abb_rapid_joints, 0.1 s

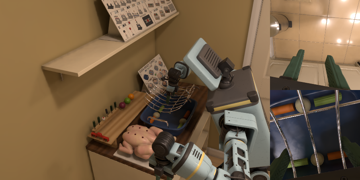R joints 119 55 -85 122 -91 94 78, 444 -242 173, 13 -3 -99, -19 -98 0, 95. L joints 117 95 -66 104 -83 116 -99, 331 563 269, 1 -1 -100, -94 34 -1, 42. Torso joints 431. Base. Camera 190 1228 1097, 29 -82 -49, -95 -30 -7
T_ROB_R: MoveAbsJ [118.7,54.9,-85.5,122.0,-91.0,94.1,78.0], vmax, fine, tool0;
T_ROB_R: g_MoveTo 94.9;
T_ROB_L: MoveAbsJ [116.8,94.9,-65.6,104.0,-82.8,115.8,-99.0], vmax, fine, tool0;
T_ROB_L: g_MoveTo 41.8;
Set_torso [430.9];
Set_base [0.0,0.0,0.0];

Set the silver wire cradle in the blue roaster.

T_ROB_R: MoveAbsJ [118.0,53.5,-85.9,122.0,-91.9,93.8,79.6], vmax, fine, tool0;
T_ROB_R: g_MoveTo 85.0;
T_ROB_L: MoveAbsJ [116.7,95.0,-65.7,104.0,-82.8,115.7,-99.1], vmax, fine, tool0;
Set_base [0.0,0.1,0.0];
